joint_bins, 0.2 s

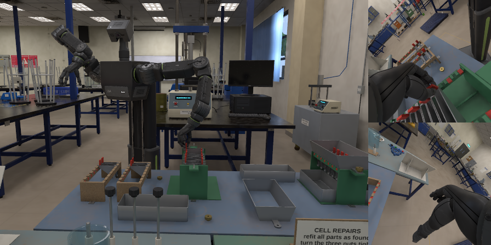R joints 143 23 -116 127 -89 66 -80, 411 -24 496, 0 0 -100, 100 0 0, 81, tips 13 -10 103, 18 89 104, 3 90 105, -11 90 102, -24 88 86. L joints 64 115 -110 99 136 -51 -107, 175 533 201, -11 9 -99, -49 86 14, 1, tips 12 -32 104, 20 -46 105, 5 -47 105, -8 -36 47, -18 -35 43. Torso joints 912. Base. Camera 1379 1298 562, -83 -53 -17, -54 84 1

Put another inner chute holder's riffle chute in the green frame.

128 128 128 128 128 128 128 255 128 128 128 128 128 128 128 128 128 128 128 128 128 128 128 130 123 120 124 132 134 125 0 128 131 130 128 127 129 128 127 129 128 128 128 128 128 128 128 128 128 128
